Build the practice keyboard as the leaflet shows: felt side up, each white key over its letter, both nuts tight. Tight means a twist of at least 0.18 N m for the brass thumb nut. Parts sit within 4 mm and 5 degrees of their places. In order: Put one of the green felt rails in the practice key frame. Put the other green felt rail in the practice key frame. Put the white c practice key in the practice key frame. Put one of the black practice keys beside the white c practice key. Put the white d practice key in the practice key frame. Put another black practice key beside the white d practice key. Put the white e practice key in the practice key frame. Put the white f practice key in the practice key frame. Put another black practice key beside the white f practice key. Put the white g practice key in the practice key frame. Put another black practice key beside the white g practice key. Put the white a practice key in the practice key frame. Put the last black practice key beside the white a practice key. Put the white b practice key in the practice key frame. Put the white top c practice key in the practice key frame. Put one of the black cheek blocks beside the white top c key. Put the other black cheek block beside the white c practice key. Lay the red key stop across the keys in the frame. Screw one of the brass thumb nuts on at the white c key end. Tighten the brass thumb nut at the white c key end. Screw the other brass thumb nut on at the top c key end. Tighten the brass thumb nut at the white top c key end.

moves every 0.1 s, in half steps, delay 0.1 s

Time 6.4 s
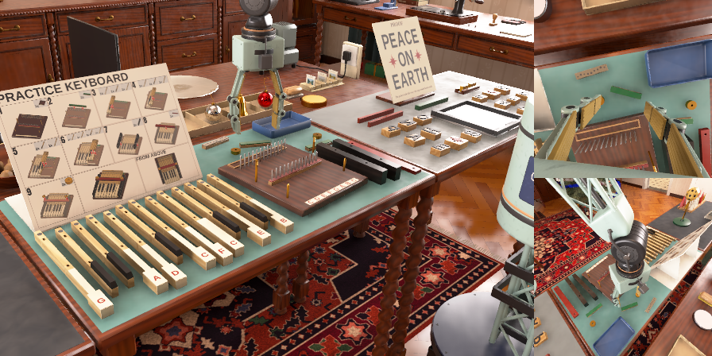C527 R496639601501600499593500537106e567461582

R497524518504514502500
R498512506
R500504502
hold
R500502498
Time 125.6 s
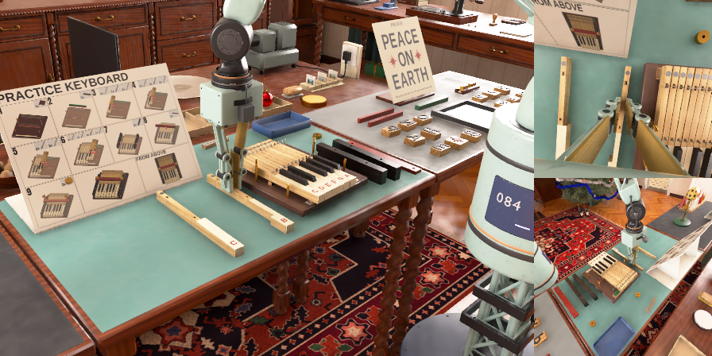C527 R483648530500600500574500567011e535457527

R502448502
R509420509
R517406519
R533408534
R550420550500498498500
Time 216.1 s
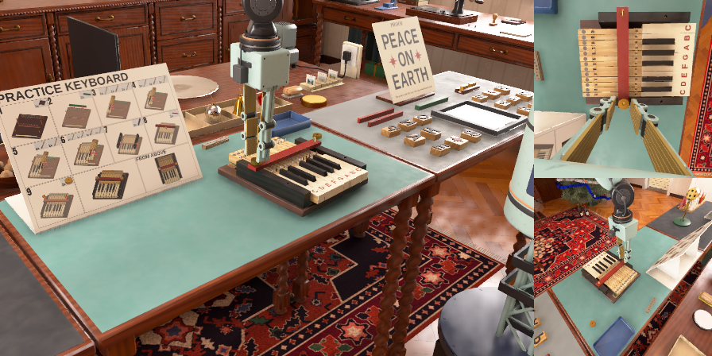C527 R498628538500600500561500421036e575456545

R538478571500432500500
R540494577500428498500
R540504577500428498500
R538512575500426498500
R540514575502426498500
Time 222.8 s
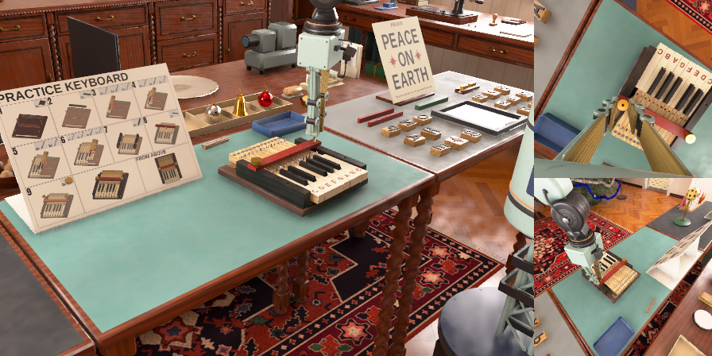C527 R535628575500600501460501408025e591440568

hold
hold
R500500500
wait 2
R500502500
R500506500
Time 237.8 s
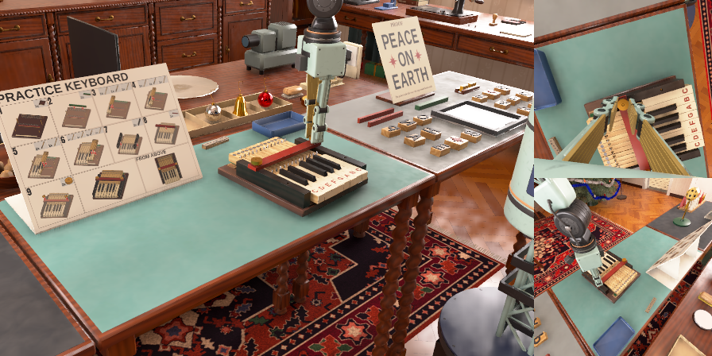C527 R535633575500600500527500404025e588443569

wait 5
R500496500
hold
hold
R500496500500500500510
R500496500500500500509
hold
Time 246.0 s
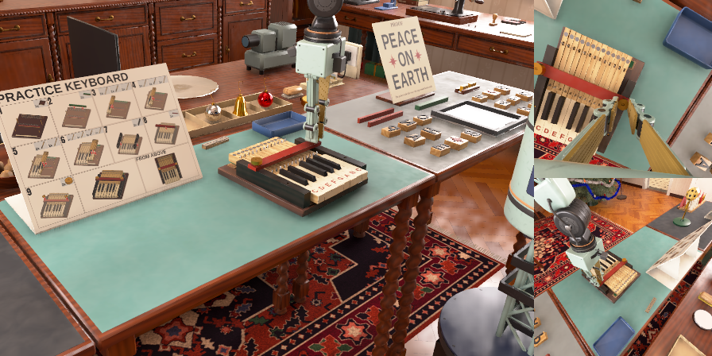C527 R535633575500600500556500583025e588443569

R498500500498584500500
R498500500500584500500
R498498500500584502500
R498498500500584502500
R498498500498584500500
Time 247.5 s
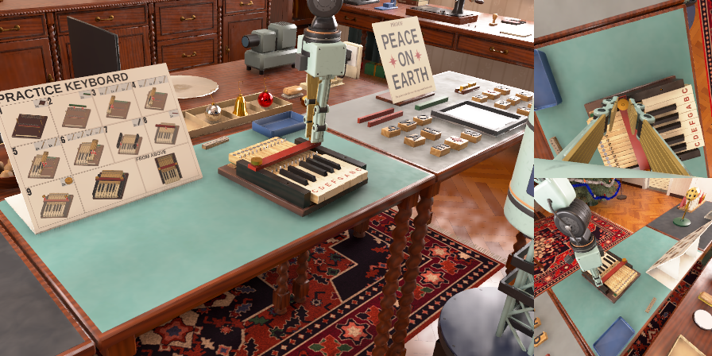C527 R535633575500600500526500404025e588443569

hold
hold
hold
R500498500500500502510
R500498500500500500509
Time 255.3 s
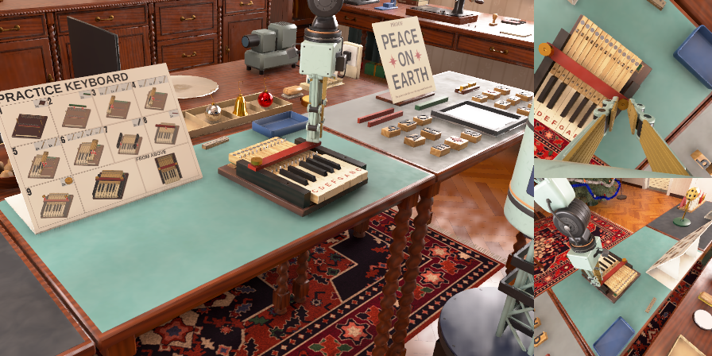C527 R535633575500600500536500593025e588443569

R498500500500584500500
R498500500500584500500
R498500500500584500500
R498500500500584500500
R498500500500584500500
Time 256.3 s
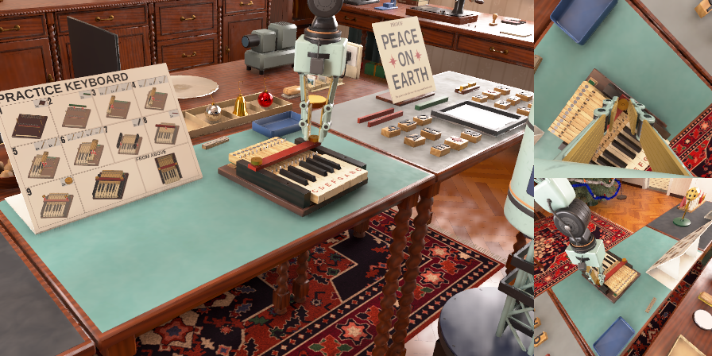C527 R535633575500600500595500469025e588443569

R500498500500584500500
R500498500500584500500
R500498500500584500500
R500498500500584500500
R500498500500566500500
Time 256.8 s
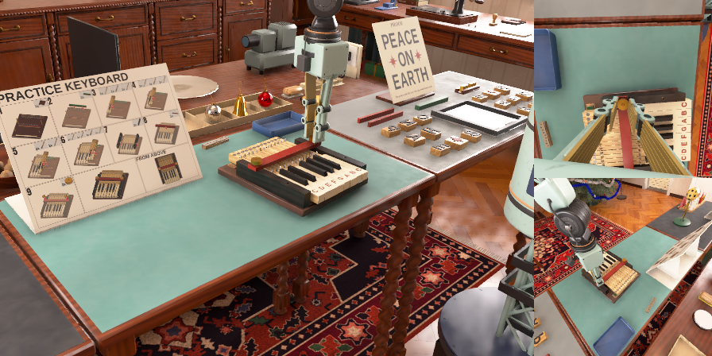C527 R535633575500600500547500412025e588443569

R500498500500534500500
hold
hold
R500498500500500500510
R500498500500500500509
hold
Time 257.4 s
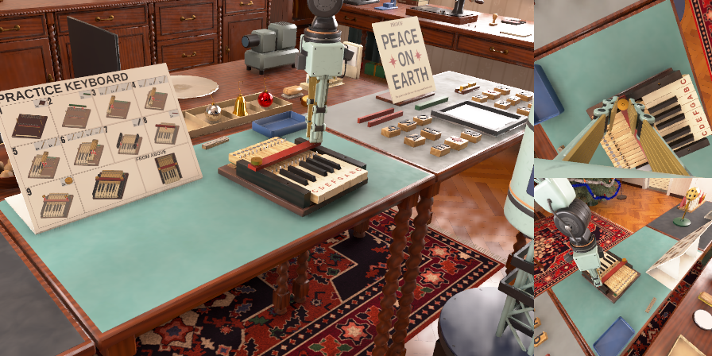C527 R535633575500600500518500402025e588443569

hold
R500500500500494500500
R500502500500466500500
R500502500500436500500
R500500500500418500500
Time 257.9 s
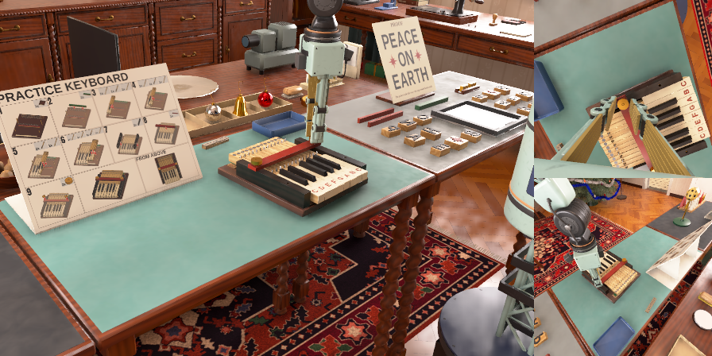C527 R535633575500600500527500404034e588443569

R500500500500416500500
R500500500500416500500
R500500500500418500500
R500500500500418500500
R500500500500416500500
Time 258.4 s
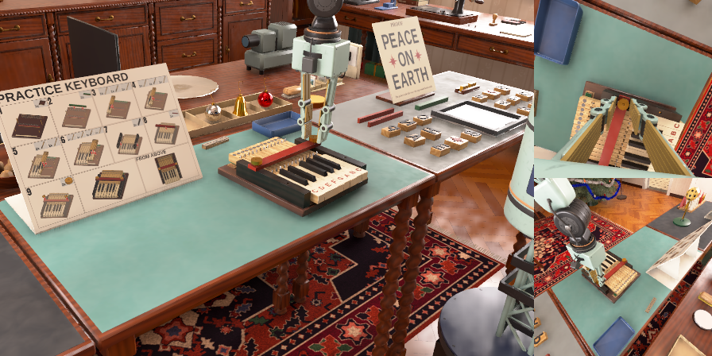C527 R535633575500600500585500448034e588443569

R500500500500416500500
R500500500500418500500
R500500500500418500500
R500500500500416500500
R500500500500416500500
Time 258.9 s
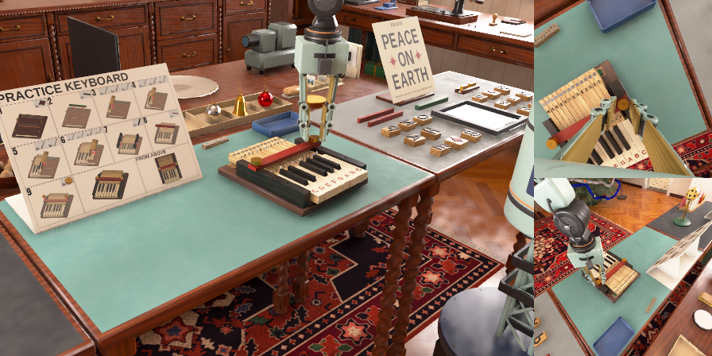C527 R535633575500600500598500521034e588443569

R500500500500418500500
R500500500500418500500
R500500500500418500500
R500500500500416500500
R500500500500416500500
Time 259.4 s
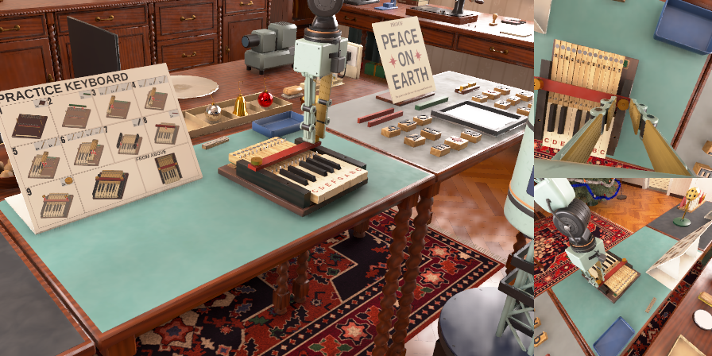C527 R535633575500600500557500582034e588443569

R500500500500418500500
R500500500502418500500
R500500500502416500500
R500500500500416500500
R500500502500418500500
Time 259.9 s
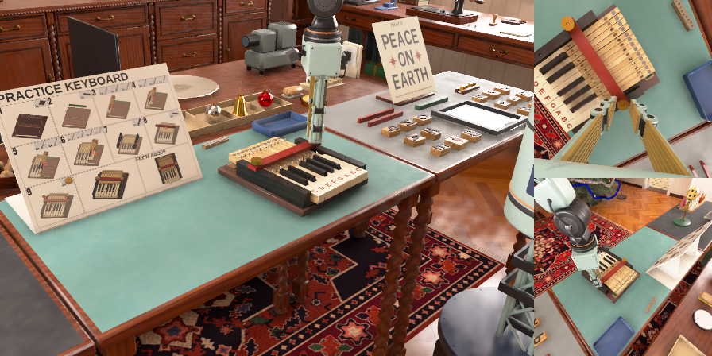C527 R535633575500600500485500599034e588443569

R500500500500418500500
R500500500500418500500
R500500500500422500500
R500500500500450500500
hold
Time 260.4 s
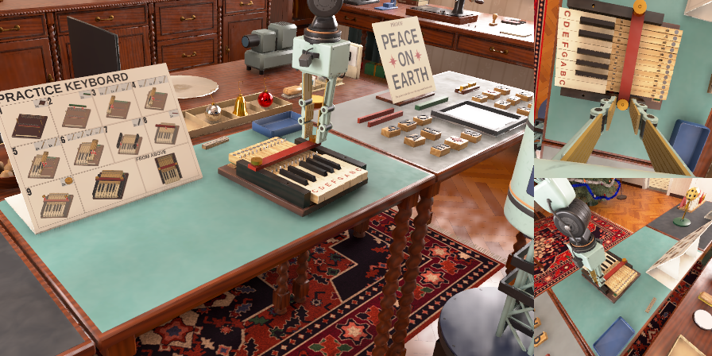C527 R535633575500600500422500563034e588443569

hold
hold
R500500500500500500500
R500500500500500500487
hold
hold
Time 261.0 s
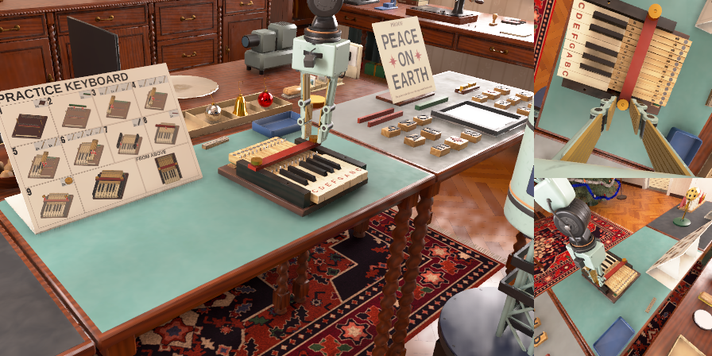C527 R535633575500600500417500556034e588443569

hold
R500500500500506500500
R500500500500534500495
R500500500500566500500
R500500500500582500500
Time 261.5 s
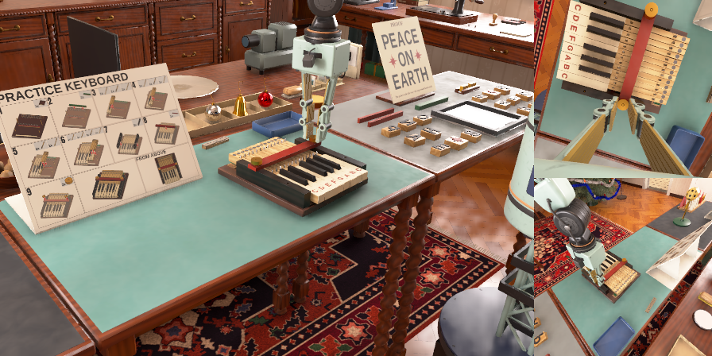C527 R535633575500600500423500564025e588443569

R500500500500584500500
R500500500500586500500
R500500500500586500500
R500500500500584500500
R500500500500584500500
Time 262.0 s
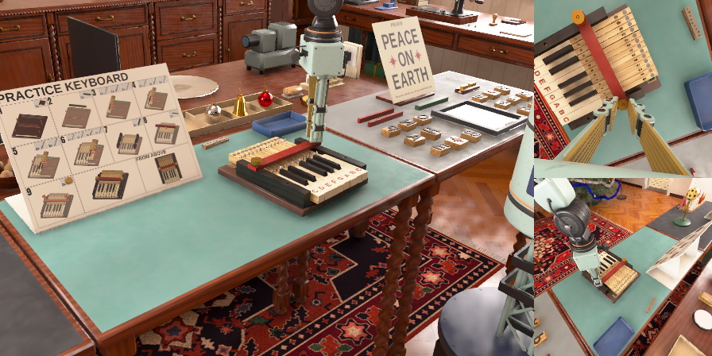C527 R535633575500600500488500599025e588443569

R500500500500586500500
R500500500500586500500
R500500500500584500500
R500500500500584500500
R500500500500586500500
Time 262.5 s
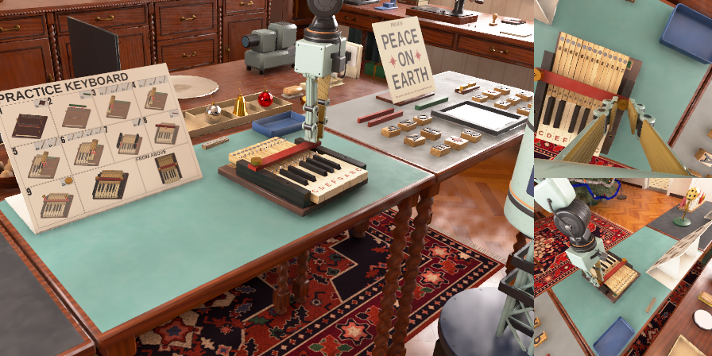C527 R535633575500600500561500580025e588443569

R500500500500586500500
R500500500500584500500
R500500500500584500500
R500500498500586500500
R500500498500586500500
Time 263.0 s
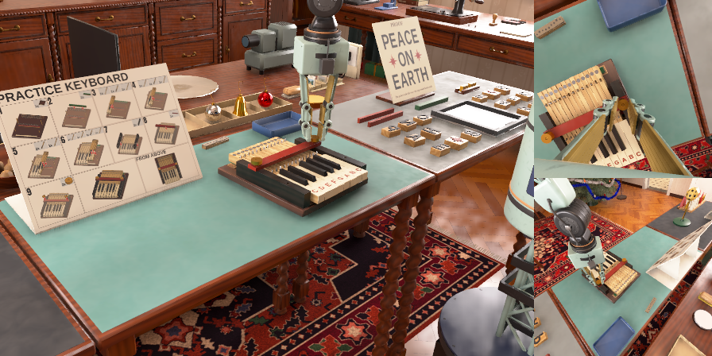C527 R535633575500600500599500515025e588443569

R500500500500584500500
R500500500498584502500
R498500500498586502500
R498500498500586500500
R498500498502584498500
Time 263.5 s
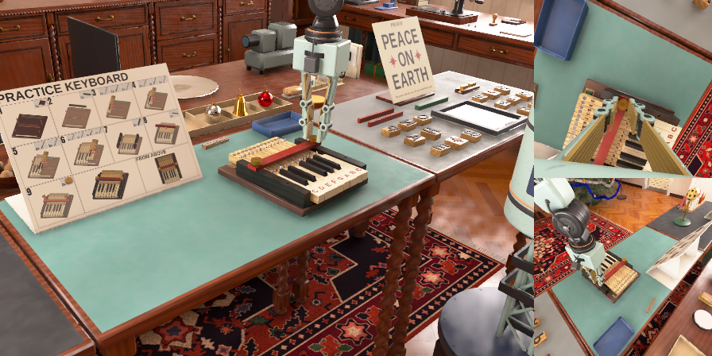C527 R535633575499600499581500441025e588443569

R498500500500580500500
R500500500500552502500
hold
R500500500500504500492
hold
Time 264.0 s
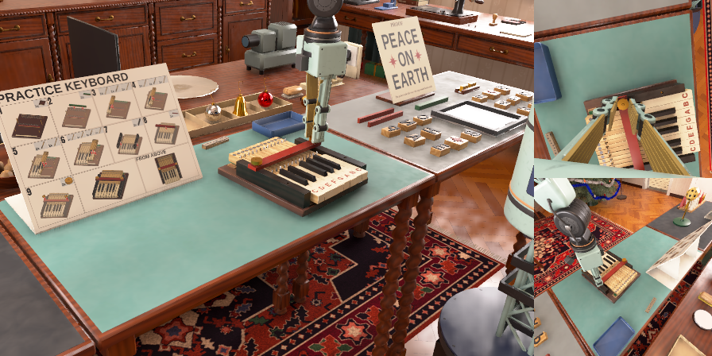C527 R535633575500600500540500408027e588443569

R500500500500500500500
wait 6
R500502500500500500510
R500502500500500500509
hold
R500500500
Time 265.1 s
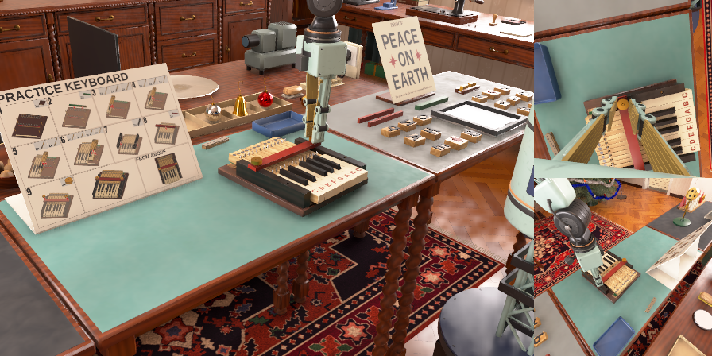C527 R535633575500600500540500408035e588443569

R500490500
R500478500
R500458500
R498438500
R500422500
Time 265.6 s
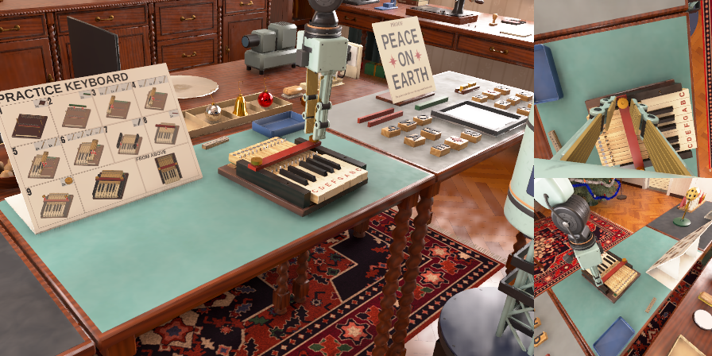C527 R535627575500600500540500408036e593438568

R500418500
R500422500
R500428500
R500444500
R500460500
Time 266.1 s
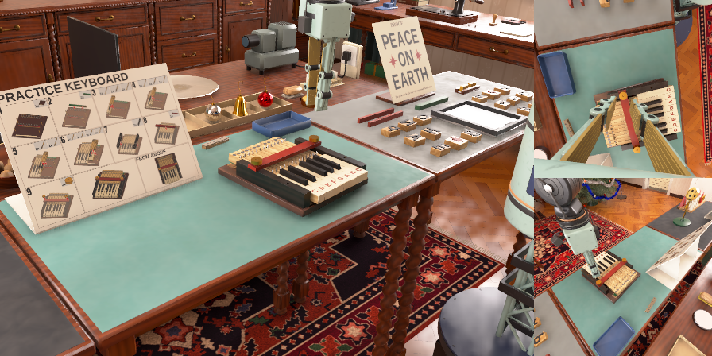C527 R535609575499600500540500408036e605429567

R500478500
hold
R500500500
hold
hold
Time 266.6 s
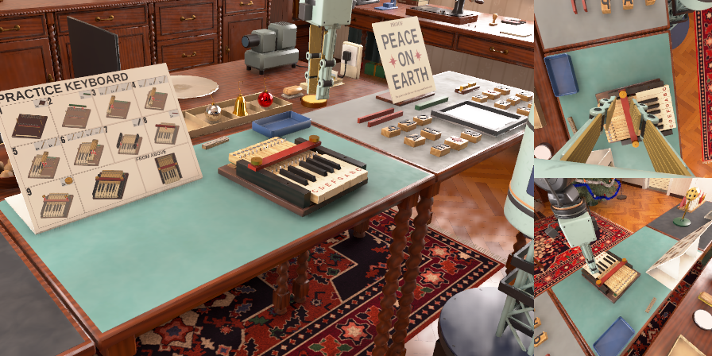C527 R535603575500600500540500408036e608426567

hold
hold
hold
hold
hold
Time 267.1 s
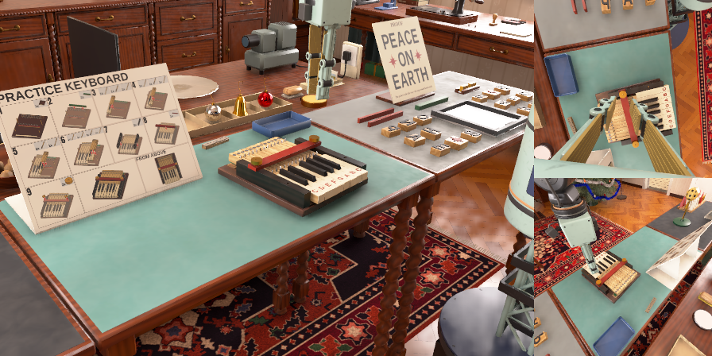C527 R535603575500600500540500408036e608426567

hold
hold
hold
hold
hold
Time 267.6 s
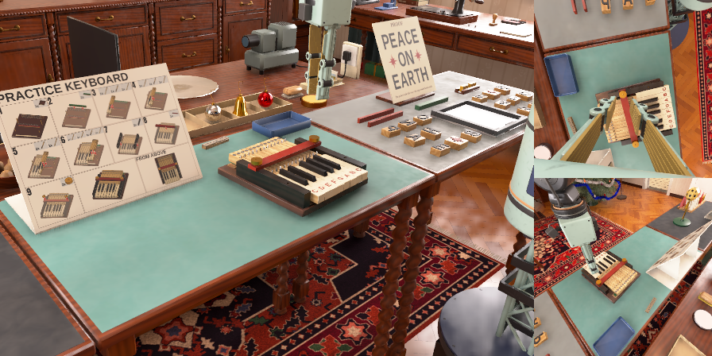C527 R535603575500600500540500408036e608426567

done
